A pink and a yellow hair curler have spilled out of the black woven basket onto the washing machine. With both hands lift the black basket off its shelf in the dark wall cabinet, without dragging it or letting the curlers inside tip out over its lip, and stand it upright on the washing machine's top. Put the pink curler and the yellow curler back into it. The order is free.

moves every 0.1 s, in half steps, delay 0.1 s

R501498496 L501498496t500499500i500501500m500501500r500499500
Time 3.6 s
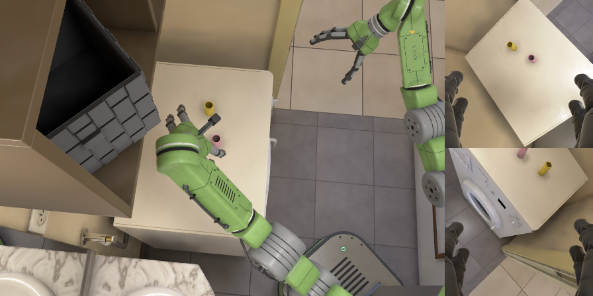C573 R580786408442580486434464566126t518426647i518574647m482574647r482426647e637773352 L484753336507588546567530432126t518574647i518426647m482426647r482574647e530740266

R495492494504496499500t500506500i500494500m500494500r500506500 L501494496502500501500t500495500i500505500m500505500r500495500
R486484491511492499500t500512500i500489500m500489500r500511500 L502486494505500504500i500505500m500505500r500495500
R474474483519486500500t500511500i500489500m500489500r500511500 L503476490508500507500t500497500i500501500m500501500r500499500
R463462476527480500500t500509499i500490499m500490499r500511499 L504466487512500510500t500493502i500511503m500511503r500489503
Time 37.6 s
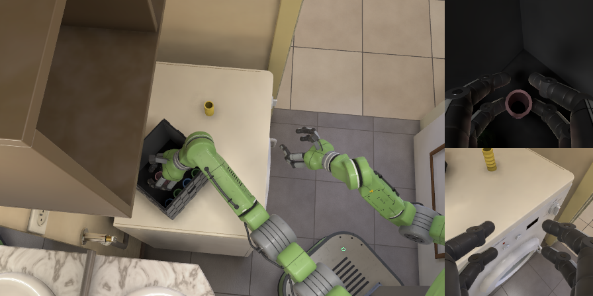C573 R555826355445564554571500571055t518464647i518535647m482536647r482464646e647829293 L448833330442580490497511599021t518519646i518482647m482480647r482520647e534797279

Lt500516500i500483500m500498496r500502496
Lt500517500i500482500m500489498r500510498
Lt500515500i500484500m500483500r500516500
Lt500509500i500490500m500481502r500519502
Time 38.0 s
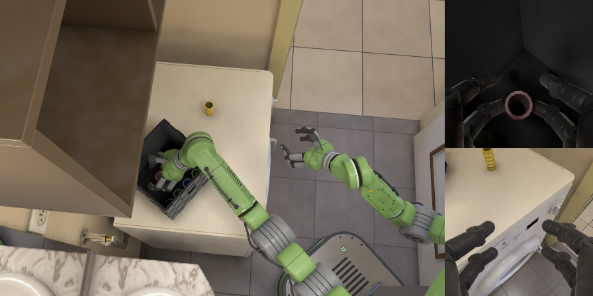C573 R555826356445564554571500571055t518464647i518535647m482536647r482464646e647829293 L448834330442581489497511599053t518535647i518466647m482477643r482523644e534797279

Lm500486503r500515503
Lm500492502r500509502
Lm500496501
hold
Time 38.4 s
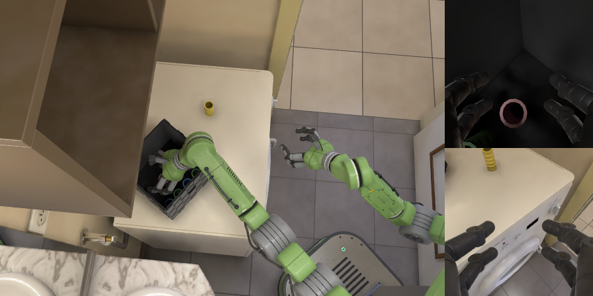C573 R555826355445564554571500571055t518464647i518535647m482536647r482464646e647829293 L448833330442580490497511599071t518544647i518457647m482458646r482542647e534797279

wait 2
L503490499
L506476500
L512456502
L516440501
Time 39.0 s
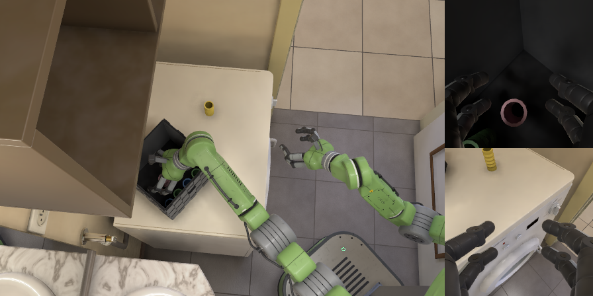C573 R555826356445564554571500571055t518464647i518535647m482536647r482464646e647829293 L448831331442581490497511599071t518544647i518456647m482456647r482543647e534796279

L518422502
L524406503
L530396511500502500500
L535396521
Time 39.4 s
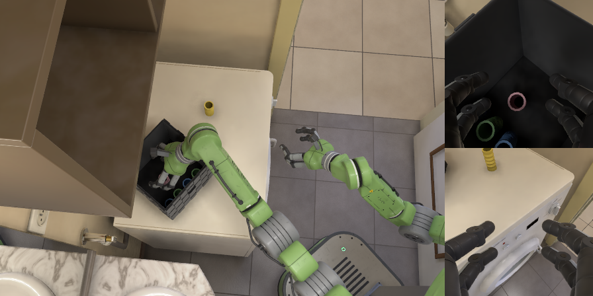C573 R555826355445564554571500571055t518464647i518535647m482536647r482464646e647829293 L452816331441580490497510599071t518544647i518456647m482456647r482543647e536790281

L542402534500502500500
L548406546500504500500
L553416558500506500500
L558426564499510502500
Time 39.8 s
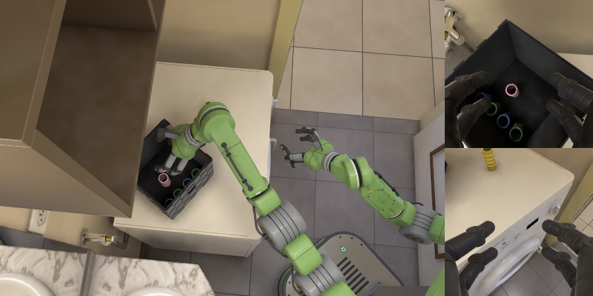C573 R555826355445564554571500571055t518464647i518535647m482536647r482464646e647829293 L461795339441580492500510599071t518544647i518456647m482456647r482543647e538775286

L562458570501520503500
L563504572505532506500
L558544568506540506500
L554566563508544507500
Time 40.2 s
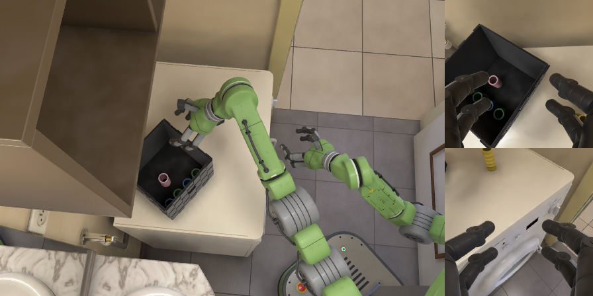C573 R555826356445564554571500571055t518464647i518535647m482536647r482464646e647829293 L473786355439579501514510599071t518544647i518456647m482456647r482543647e545769292

L549578559510544507500
L547584557510546507500
L546582554511548505500
L543580549511548505500
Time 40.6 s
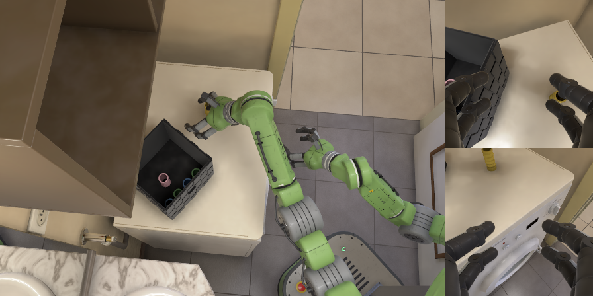C573 R555826356445564554571500571055t518464647i518535647m482536647r482464646e647829293 L484802369439575526545506589071t518544647i518456647m482456647r482543647e551788290

L539570543511542504500
L532560537510536501500
L523546528508528500500
L515534519506520500500
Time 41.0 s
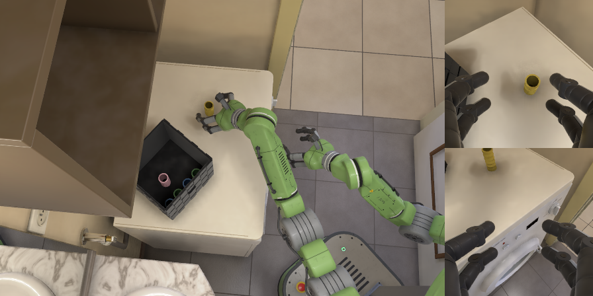C573 R555826356445564554571500571055t518464647i518535647m482536647r482464646e647829293 L493817380449571548570502572071t518544647i518456647m482456647r482543647e554803285

L509518511504512501500
L503506503502506501500
hold
hold
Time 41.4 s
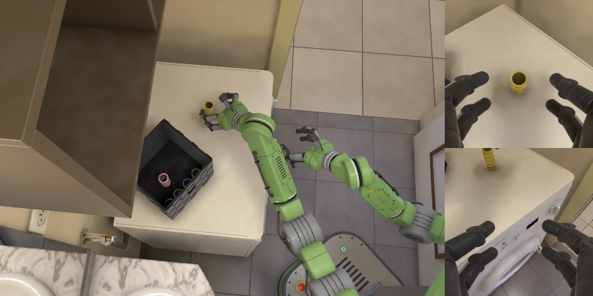C573 R555826356445564554571500571055t518464647i518535647m482536647r482464646e647829293 L495822383454570555577500564071t518544647i518456647m482456647r482543647e554806283

L501498496
hold
L497504501t500494500i500505500m500506500r500494500
L491512510t500489500i500511500m500511500r500489500
L485522516t500488500i500512500m500512500r500488500
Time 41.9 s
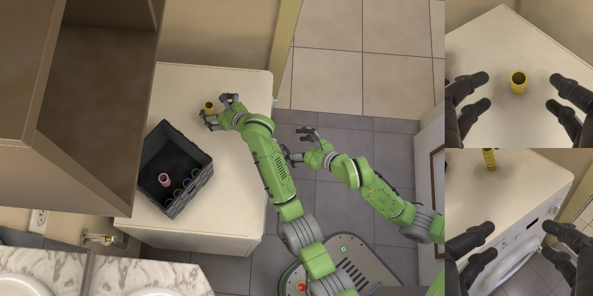C573 R555826356445564554571500571055t518464647i518535647m482536647r482464646e647829293 L495823383454569555577500564070t518543647i518457647m482457647r482543647e554806283

L478528523t500496499i500506499m500506499r500494499
L477534526t500499500i500501500m500501500r500499500
L477532526t500498500i500503500m500503500r500497500
L480530523t500491499i500511498m500511498r500489498
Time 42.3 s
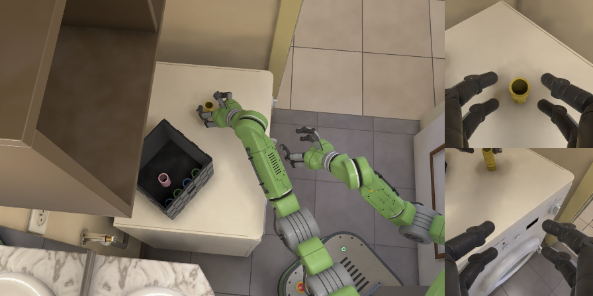C573 R555826356445564554571500571055t518464647i518535647m482536647r482464646e647829293 L490829388454570555577500564051t518533646i518467646m482467646r482533646e552804286

L486522517t500499500i500502500m500501500r500498500
L493512510t500501500m500499500
L497504503m500496501
hold
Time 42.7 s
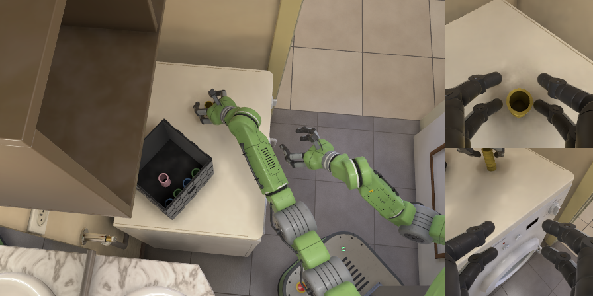C573 R555826356445564554571500571055t518464647i518535647m482536647r482464646e647829293 L487834393454570555577500564043t518530646i518471646m482471646r482529646e549801289

hold
Lr500501500
Lt500495500i500505500m500505500r500495500
Lt500490500i500511500m500511500r500489500
Lt500489500i500512500m500511500r500489500
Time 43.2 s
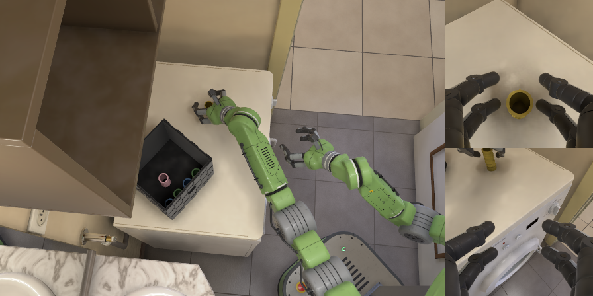C573 R555826356445564554571500571055t518464647i518535647m482536647r482464646e647829293 L486834393454569555577500564044t518530646i518470646m482470646r482530646e549801289

Lt500497499i500505499m500505499r500495499
Lt500493498i500511497m500511497r500489497
Lt500490496i500516493m500518493r500482493
Lt500489496i500516494m500519493r500481493
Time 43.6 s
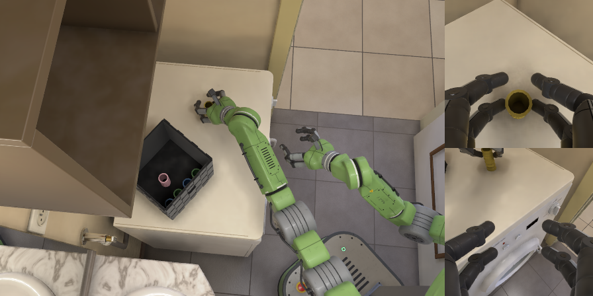C573 R555826356445564554571500571055t518464647i518535647m482536647r482464646e647829293 L486834393454569555577500564024t518521645i518481646m482478646r482522646e549801289

Li500510496
Lt500498499i500503499
Lm500517494
Lt500501501i500499501m500516495r500483494
Li500498501m500515495r500484494
Lt500501501i500498501
Lt500501501i500498501m500514495r500485495
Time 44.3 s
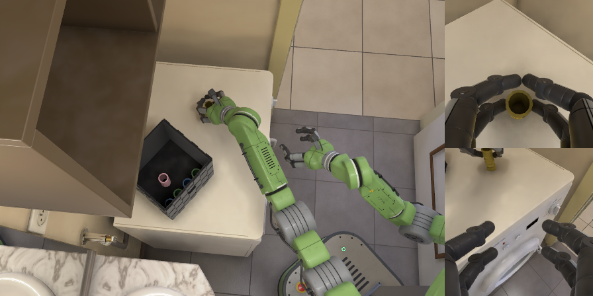C573 R555826356445564554571500571055t518464647i518535647m482536647r482464646e647829293 L486834393454569555577500564001t518511643i518494641m482480646r482521646e549801289

Li500498501
Lt500501500i500498501m500513496r500486495
L501490496t500501500i500498501m500512496r500487496
L501474496t500502501i500498501r500488496
L500456494t500501500i500499500r500487495
L499438489500502500500t500499500i500501500m500514496r500485495
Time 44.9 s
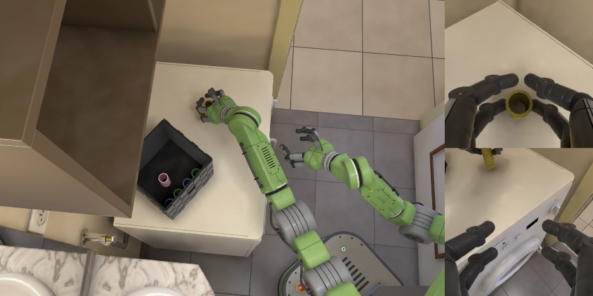C573 R555826356445564554571500571055t518464647i518535647m482536647r482464646e647829293 L486831393454569555577500564006t518513644i518491642m482480646r482521646e549800289

L492424479498504499500i500501499
L483412461497508497500t500498499i500502499m500515495r500484494
L476408449495510496500t500499500m500514495r500485495
L472406441493512496500t500501500i500499500m500513495r500486495
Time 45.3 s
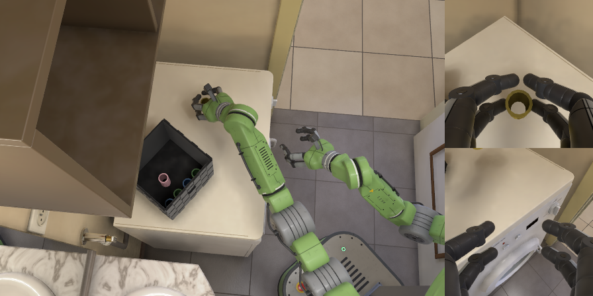C573 R555826356445564554571500571055t518464647i518535647m482536647r482464646e647829293 L484815387457571556579500561003t518512643i518493642m482480646r482521646e547796288

L472406437492512493500m500513496
L470406434490510493500i500498501m500512496r500487496
L471412432490508493500i500500501m500513496r500486495
L470412428490506493500t500499500i500502500m500515495r500484495
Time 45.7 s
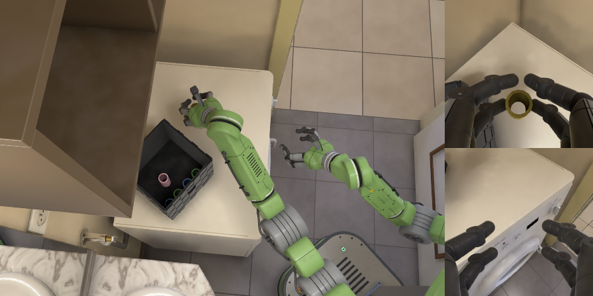C573 R555826356445564554571500571055t518464647i518535647m482536647r482464646e647829293 L478795374464575555584500554006t518513643i518491642m482480646r482521646e540787284

L464426420490508493500i500503499
L456448411491512495500i500502499
L452476405493514496500i500500499m500514496r500485495
L450498405493514496500t500501500i500498501m500512496r500487495
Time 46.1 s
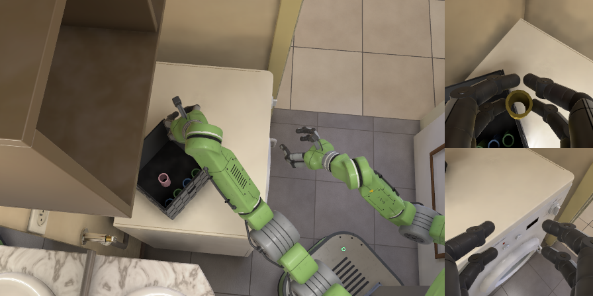C573 R555826356445564554570500571055t518464647i518535647m482536647r482464646e647829293 L470782356471580553588500548002t518512643i518494641m482480646r482521646e533776278

L453510414494514498500t500502501i500496502m500511497r500488496
L462512427494512498500r500489496
L473510446496510499500t500501500i500498500m500511496r500488496
L483508461498506499500
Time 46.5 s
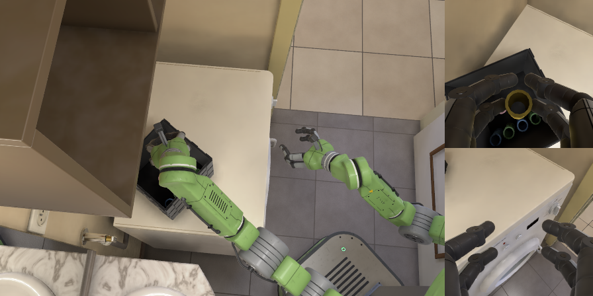C573 R555826355445564554571500571055t518464647i518535647m482536647r482464646e647829293 L461784339477582552592500540007t518514644i518490643m482479646r482521646e526776268

L491502476498504499500
Lt500499499i500502499m500514495r500486495
Lt500497499i500505498m500517494r500483494
Lt500496499i500505498r500482493
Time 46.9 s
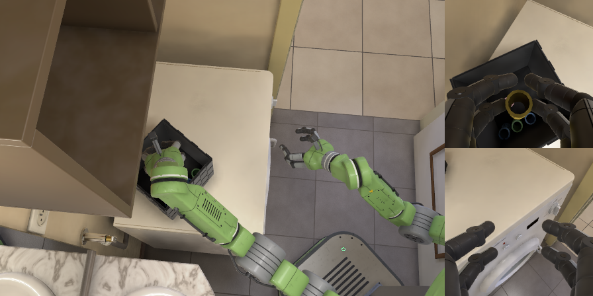C573 R555826355445564554571500571055t518464647i518535647m482536647r482464646e647829293 L459785335479583552593500537006t518513643i518491642m482480646r482521646e524776265

Lt500497499m500517494
Lt500499500
Lt500501501i500499501m500515495r500484495
L504498499t500503501i500497502m500513496r500486495
Lt500503501i500496502m500512496r500487496
Lt500507503i500488505m500502501r500498500
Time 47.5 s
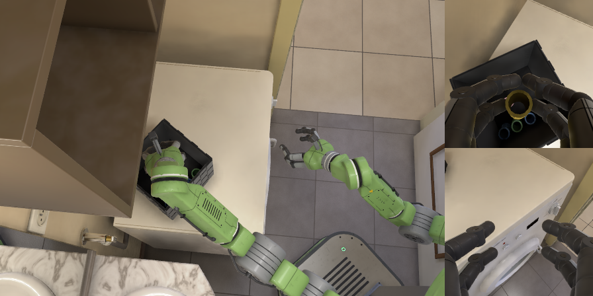C573 R555826355445564554571500571055t518464647i518535647m482536647r482464646e647829293 L459785335479583552593500537001t518511643i518494641m482480646r482521646e524776265

Lr500497501
Lm500503501
Lt500502501m500505500r500495500
hold
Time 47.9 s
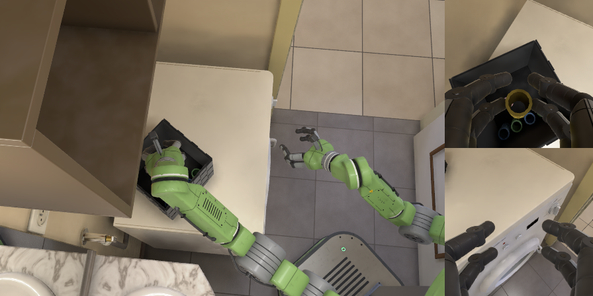C573 R555826355445564554571500571055t518464647i518535647m482536647r482464646e647829293 L459785335479583552593500537019t518518646i518483646m482478647r482522648e524776265

Lm500506499r500494498
L502504501r500493498
L501518504499496502500m500506498
L499536510499494502500m500507498r500493498
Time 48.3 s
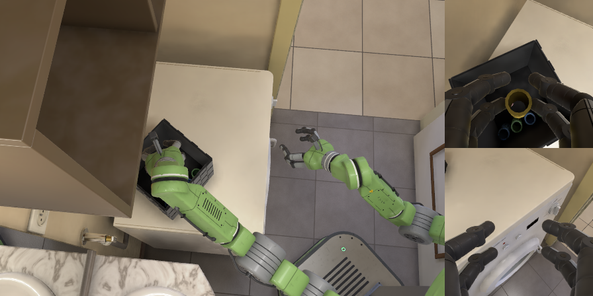C573 R555826355445564554571500571055t518464647i518535647m482536647r482464646e647829293 L459786335479583552593500537020t518519646i518482646m482479648r482521648e524776265

L498550514499492504500m500508498r500492498
L497564516499492504500r500492497
L497574518497492503500m500508497r500491497
L497576518499492502500m500509497
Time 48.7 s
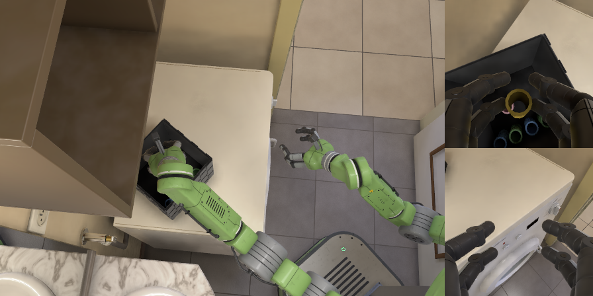C573 R555826355445564554571500571055t518464647i518535647m482536647r482464646e647829293 L457798339474583550590502543020t518519646i518482646m482479648r482521647e526784266

L495574515499494502500r500491497
L496570513r500490497
L496564513m500510496
L496558511r500489496
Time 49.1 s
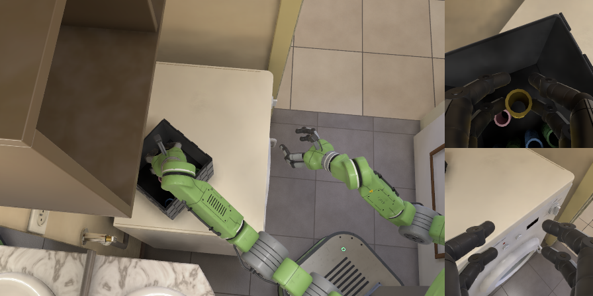C573 R555826355445564554571500571055t518464647i518535647m482536647r482464646e647829293 L456814342472583548589504546020t518519646i518482646m482479647r482521647e528792268

L498552508m500511496
L498546506501498503500
L498542506r500488496
L498536506m500512497
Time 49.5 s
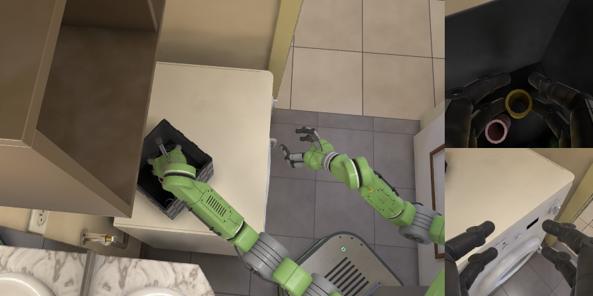C573 R555826355445564554571500571055t518464647i518535647m482536647r482464646e647829293 L455825344471583548589504546020t518519646i518482646m482479647r482521647e529798268

L498530506500500500500
L499524504r500487495
L499518502m500513496
L502514501
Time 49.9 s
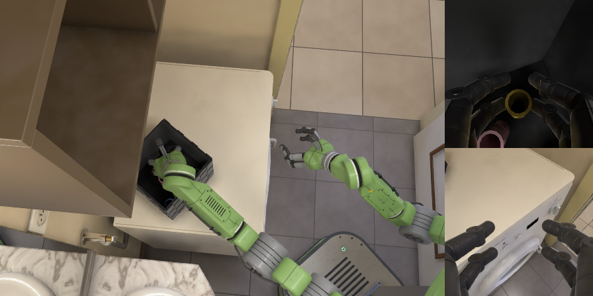C573 R555826355445564554571500571055t518464647i518535647m482536647r482464646e647829293 L454832346471583548589504546020t518519646i518482646m482479647r482520647e529800268

L502506501r500487495
Lm500514495r500486495
hold
Lm500515495
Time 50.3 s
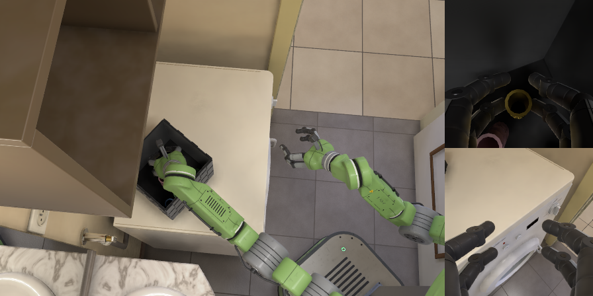C573 R555826355445564554571500571055t518464647i518535647m482536647r482464646e647829293 L454833346471583548589504546020t518519646i518482646m482479647r482520646e529801268

Lt500506500i500493500m500508496r500492496
Lt500512500i500487500m500501497r500499497
Lt500515500i500484500m500494498r500506498
Lm500492499r500508499
Lm500490500r500509500
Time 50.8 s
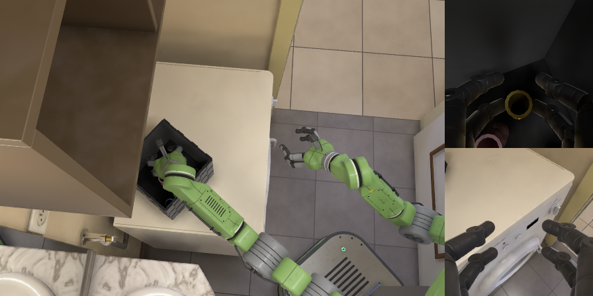C573 R555826355445564554571500571055t518464647i518535647m482536647r482464646e647829293 L454834346471583548589504546042t518530647i518471646m482478645r482522645e529801268

Lm500491501r500509501
Lm500493502r500507502
hold
hold
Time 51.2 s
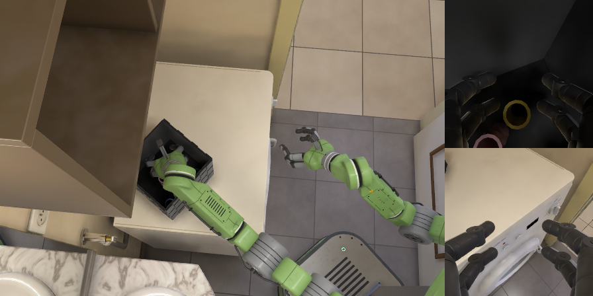C573 R555826355445564554571500571055t518464647i518535647m482536647r482464646e647829293 L454834346471583548589504546053t518535646i518465646m482467646r482533645e529801268

hold
L503490497
L504474495
L507456492
L508438488
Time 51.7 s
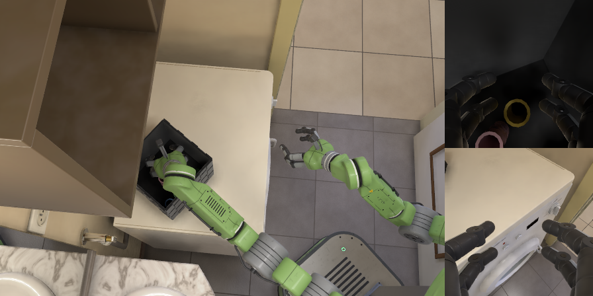C573 R555826355445564554571500571055t518464647i518535647m482536647r482464646e647829293 L454831345471583548589504546054t518535646i518465646m482465647r482535646e529801268

L511420485
L512402481
L517392480
L520388481
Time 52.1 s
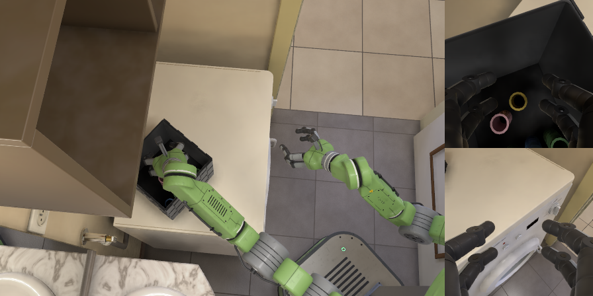C573 R555826355445564554571500571055t518464647i518535647m482536647r482464646e647829293 L456815342471583548589504546054t518535646i518465646m482465647r482535646e529795267

L526388483
L536388484500502500500
L548392486501502503500
L557396486501502503500
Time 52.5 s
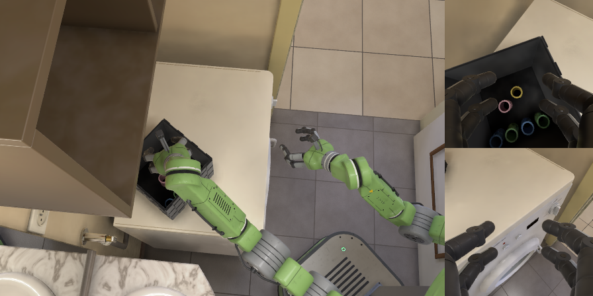C573 R555826355445564554571500571055t518464647i518535647m482536647r482464646e647829293 L461792339471582549589504546054t518535646i518465646m482465647r482535646e528784268

L562400488501502503500
L564402489503502503500
L569418488507500504500
L575444481513498506500
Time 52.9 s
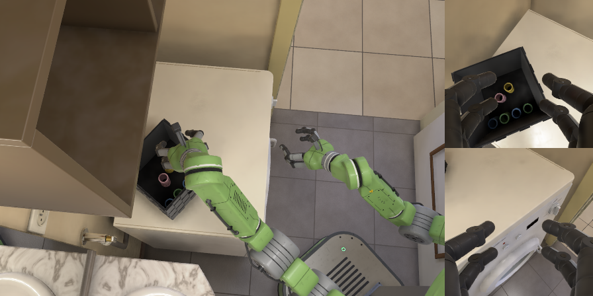C573 R555826355445564554571500571055t518464647i518535647m482536647r482464646e647829293 L473770336469580551589506545054t518535646i518465646m482465647r482535646e533774268

L562470482513496504500e538520480
L531488489508498502500e521510488
Le503502497
hold
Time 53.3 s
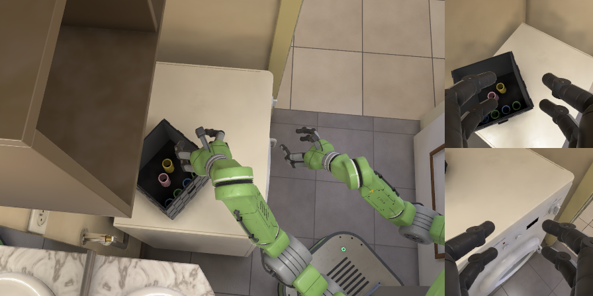C573 R555826355445564554571500571055t518464647i518535647m482536647r482464646e646829293 L485762333465574557588505547054t518535646i518465646m482465647r482535646e540776265

hold
hold
hold
L505498497
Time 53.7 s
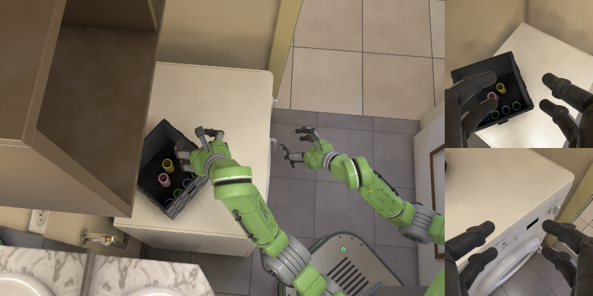C573 R555826356445564554571500571055t518464647i518535647m482536647r482464646e646830293 L484762333465575557588505547054t518535646i518465646m482465647r482535646e540776265

hold
hold
hold
hold
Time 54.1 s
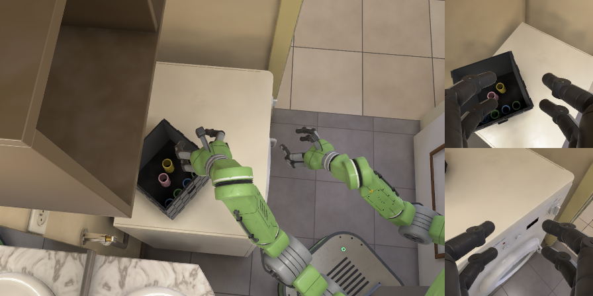C573 R555826355445564554571500571055t518464647i518535647m482536647r482464646e646830293 L484762333465575557588505547054t518535646i518465646m482465647r482535646e540776265

hold
hold
hold
hold
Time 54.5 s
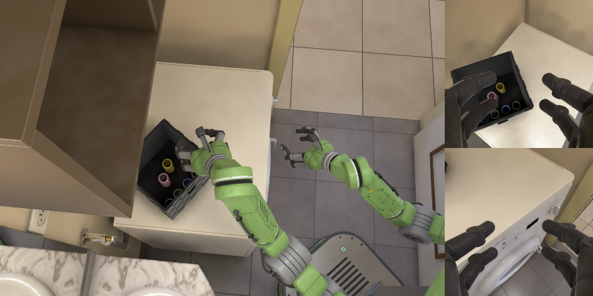C573 R555826355445564554571500571055t518464647i518535647m482536647r482464646e646830293 L484762333465575557588505547054t518535646i518465646m482465647r482535646e540776265

hold
hold
hold
hold
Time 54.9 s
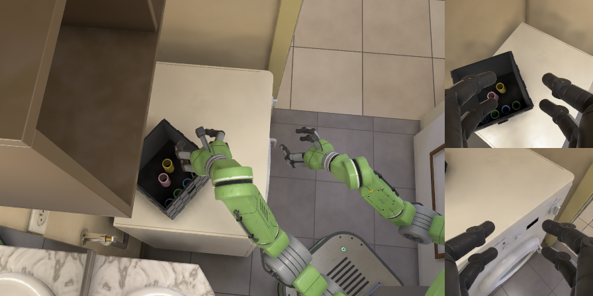C573 R555826355445564554571500571055t518464647i518535647m482536647r482464646e646830293 L484762333465575557588505547054t518535646i518465646m482465647r482535646e540776265

done
